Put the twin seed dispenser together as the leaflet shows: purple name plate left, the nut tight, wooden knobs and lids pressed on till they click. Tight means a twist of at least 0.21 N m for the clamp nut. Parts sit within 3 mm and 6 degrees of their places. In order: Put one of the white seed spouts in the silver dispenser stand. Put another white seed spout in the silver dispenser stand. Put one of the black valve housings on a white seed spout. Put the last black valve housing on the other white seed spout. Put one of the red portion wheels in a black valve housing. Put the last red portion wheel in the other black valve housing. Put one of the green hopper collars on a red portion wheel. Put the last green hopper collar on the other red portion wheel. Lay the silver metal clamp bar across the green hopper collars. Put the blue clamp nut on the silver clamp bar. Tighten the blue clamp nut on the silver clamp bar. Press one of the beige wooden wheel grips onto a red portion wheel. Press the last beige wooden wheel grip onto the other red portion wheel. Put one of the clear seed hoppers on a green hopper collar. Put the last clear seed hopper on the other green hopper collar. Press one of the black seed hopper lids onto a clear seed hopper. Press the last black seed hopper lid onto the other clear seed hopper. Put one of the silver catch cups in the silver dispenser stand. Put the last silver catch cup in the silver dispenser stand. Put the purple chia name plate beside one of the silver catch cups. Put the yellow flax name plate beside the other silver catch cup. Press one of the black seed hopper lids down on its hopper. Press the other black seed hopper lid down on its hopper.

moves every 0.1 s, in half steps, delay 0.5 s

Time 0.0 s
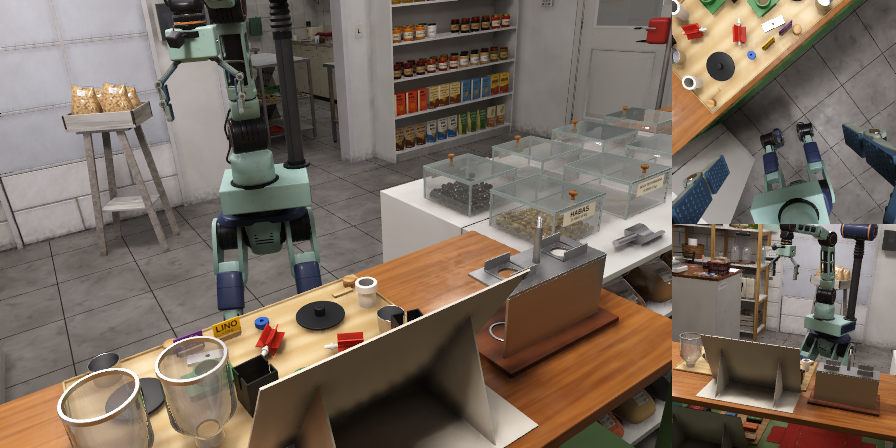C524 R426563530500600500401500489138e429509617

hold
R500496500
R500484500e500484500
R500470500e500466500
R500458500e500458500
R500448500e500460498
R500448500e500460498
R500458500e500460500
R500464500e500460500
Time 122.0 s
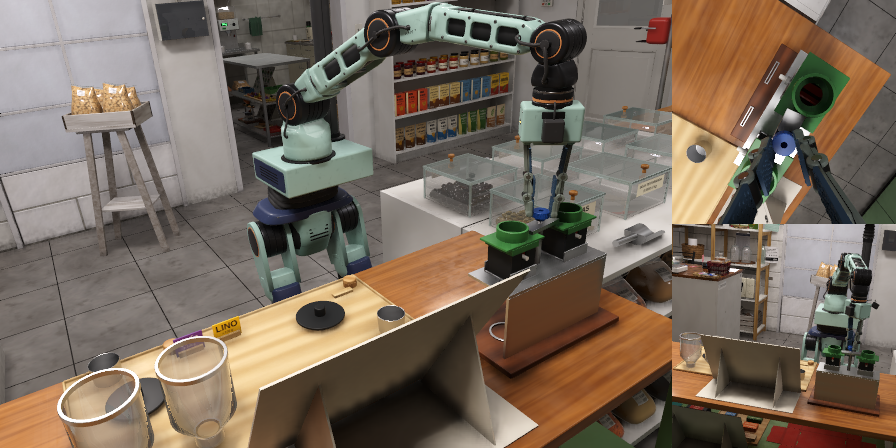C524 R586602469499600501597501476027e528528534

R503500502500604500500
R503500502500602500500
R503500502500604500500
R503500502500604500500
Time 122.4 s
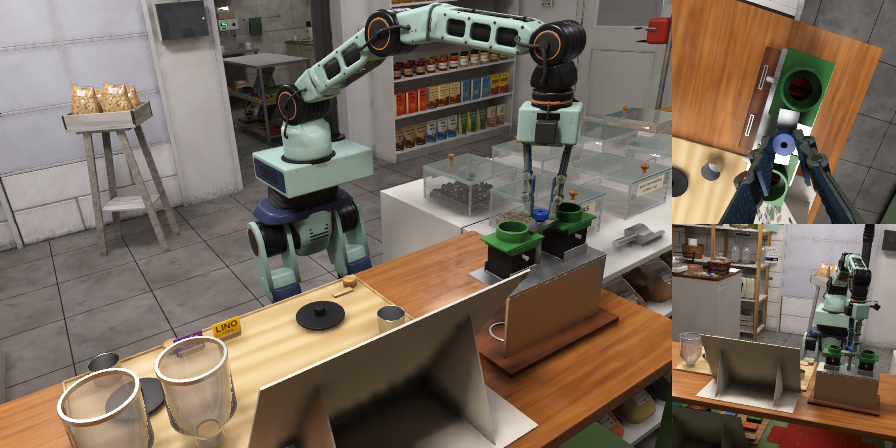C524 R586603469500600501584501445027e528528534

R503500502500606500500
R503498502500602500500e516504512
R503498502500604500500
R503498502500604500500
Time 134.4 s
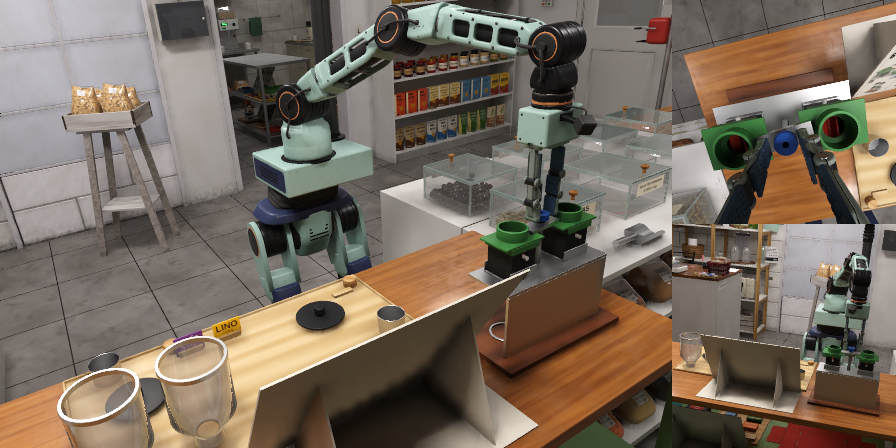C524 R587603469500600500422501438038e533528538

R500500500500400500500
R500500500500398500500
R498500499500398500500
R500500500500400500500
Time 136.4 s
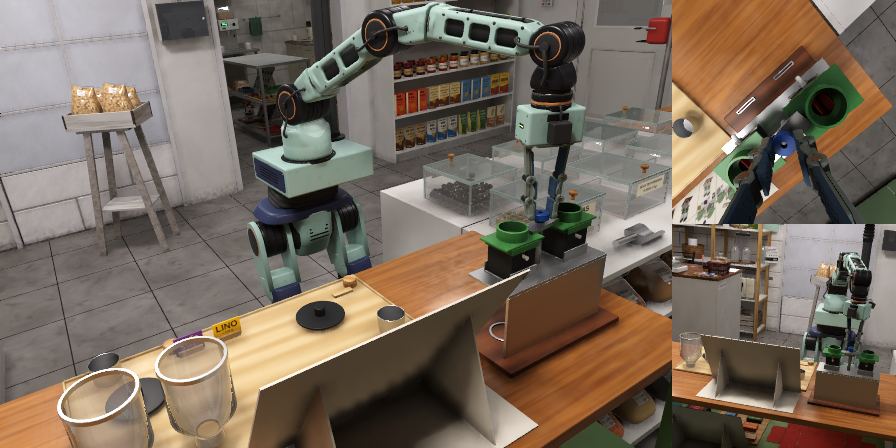C524 R586603469500600500600500491027e527527533

R502500501500602500500
R502500501498602499500
R502498501498602499500
R502498501500604500500
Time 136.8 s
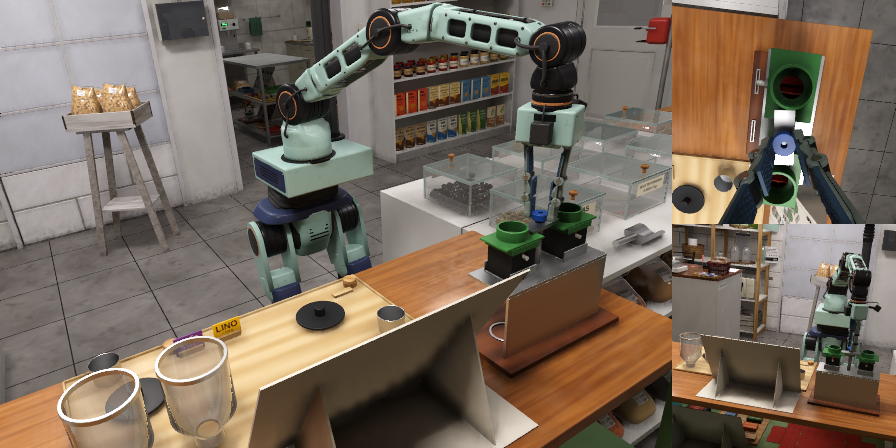C524 R586603469500600501572501431027e529528534

R503498502499602502500
R503498502499602502500
R503498502500600500500
R503498502498602499500
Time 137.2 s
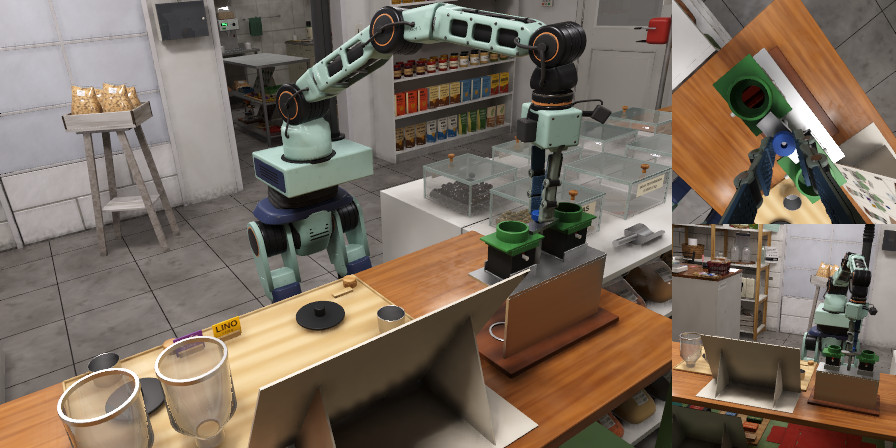C524 R586603469500600501502501400027e531528536

R503498502497602500500
R503498502499602502500
R503498502500602500500
R505498503499602502500e514508515
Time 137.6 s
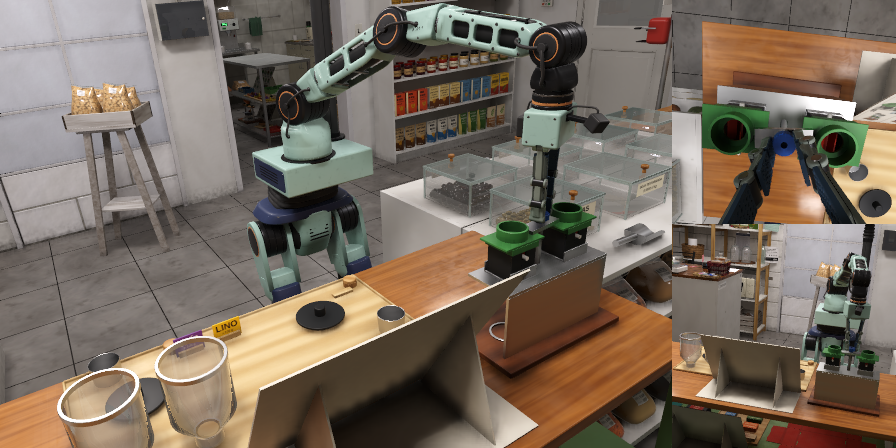C524 R586603469500600501430501428027e532529537

R505498503499602502500
R505498503500604500500
R505498503500602500500
R505498503500602500500
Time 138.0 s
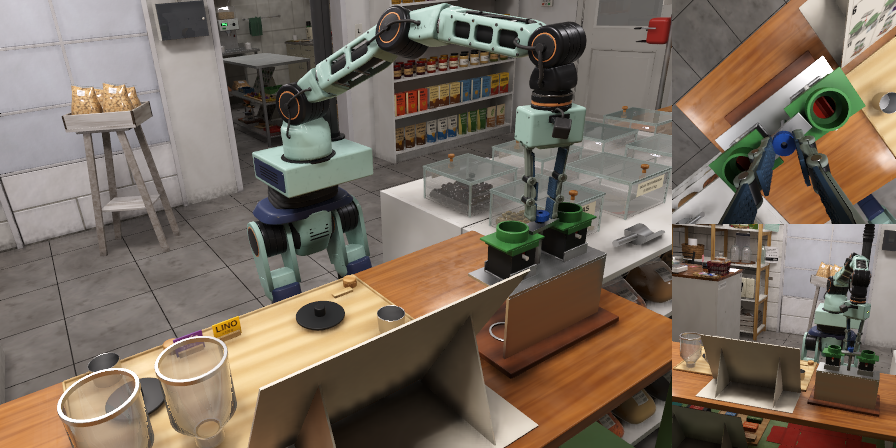C524 R586604469500600501400500498027e534529539

R505498503500602500500
R505496503500602500500
R505496503500604500500
R505496503500602500500
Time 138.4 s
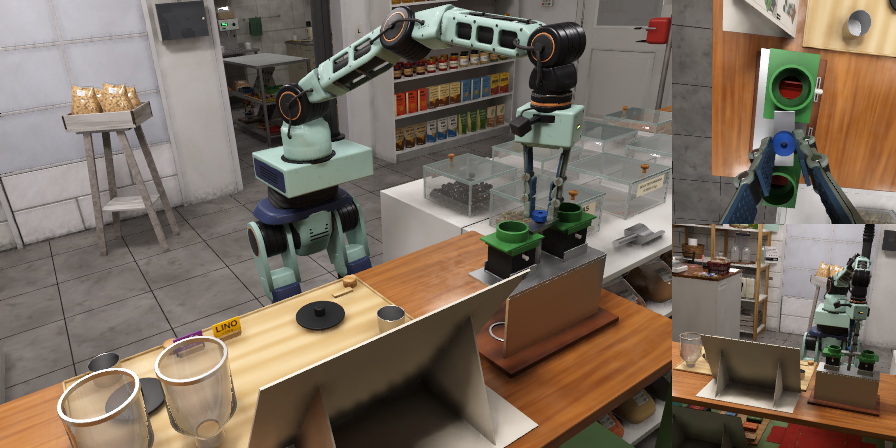C524 R586604469500600501428500569027e536530541

R506496502500602500500
R506496502500594500500e513514506
R506496502500558500500
R506496502500520500500
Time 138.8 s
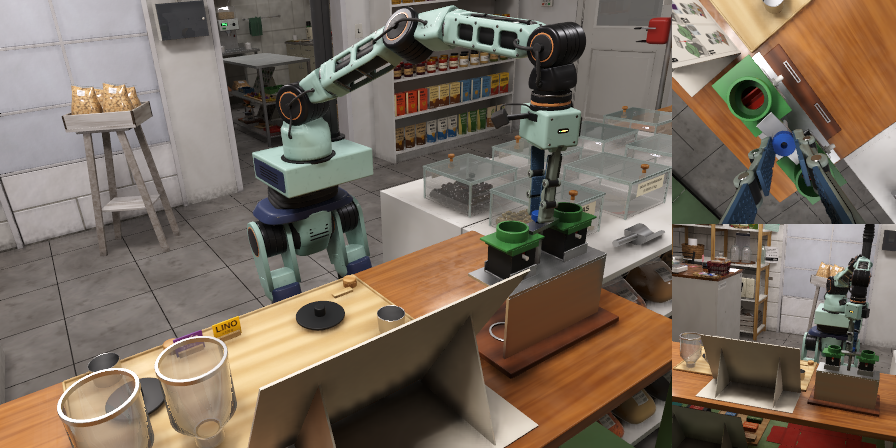C524 R586604469500600501499499600027e538531542

hold
hold
R506496502500498500511
hold
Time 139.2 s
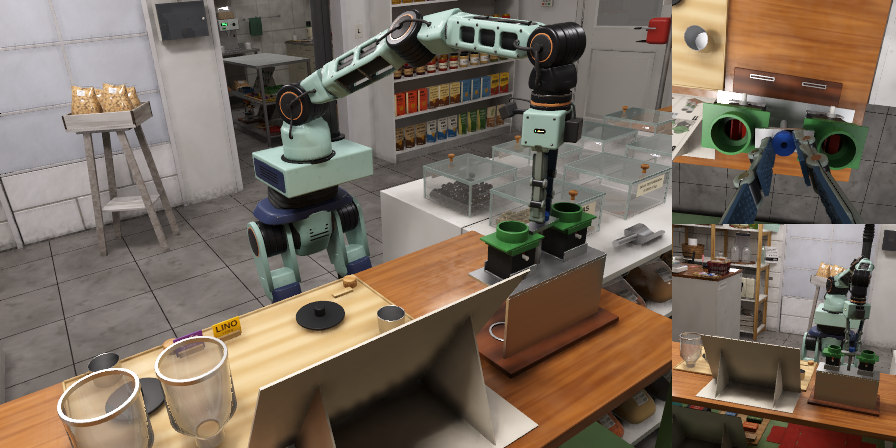C524 R586604469500600501565499576027e540533543

hold
hold
R496502499500492500500
R498502499500456500500
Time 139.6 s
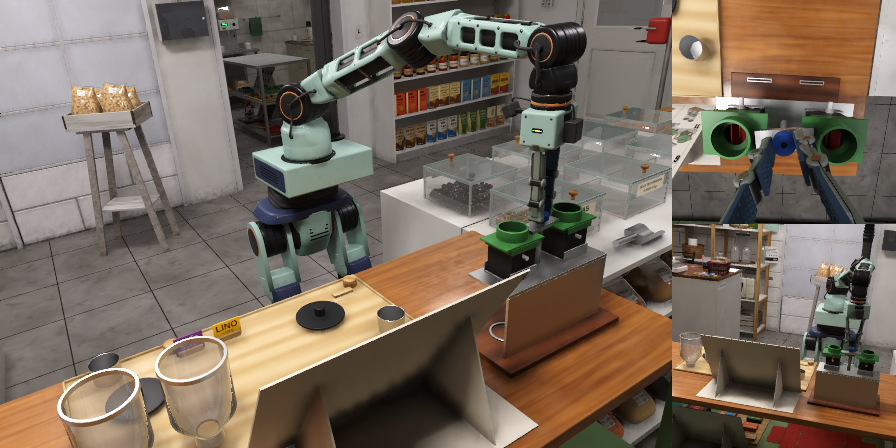C524 R586604469500600501568499574027e540533543

R500502500500418500500
R500502500500400500500
R500500500500396500500
R500498500500398500500
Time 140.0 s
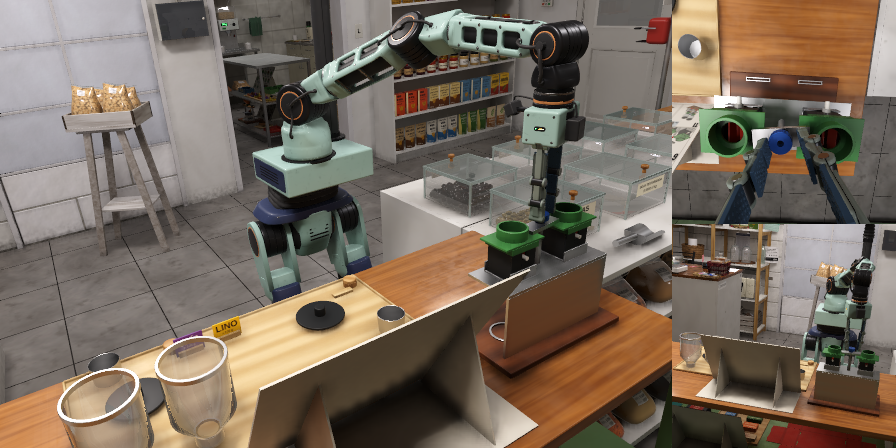C524 R587603469500600501567499574038e540534543

R498498499500400500500
R500500500500398500500
R500500500500398500500
R498500499500398500500
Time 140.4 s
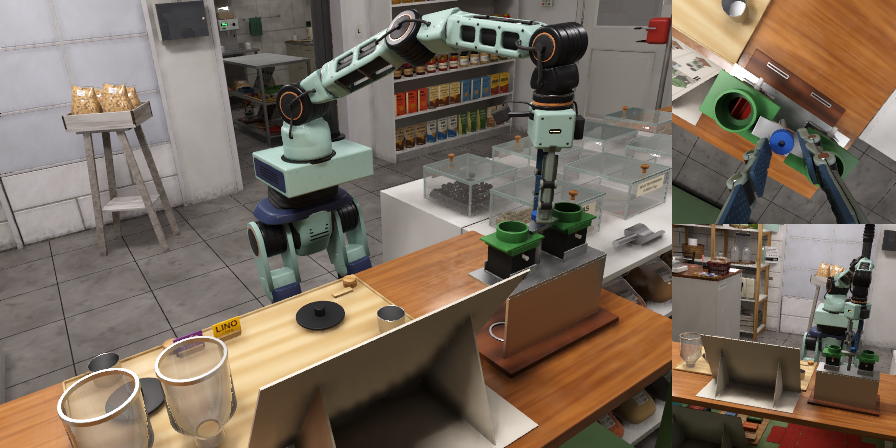C524 R587604469500600501511499599038e539532543

R500500500500396500500
R500500500502398501500
R500500500502396501500
R500502500500400500500
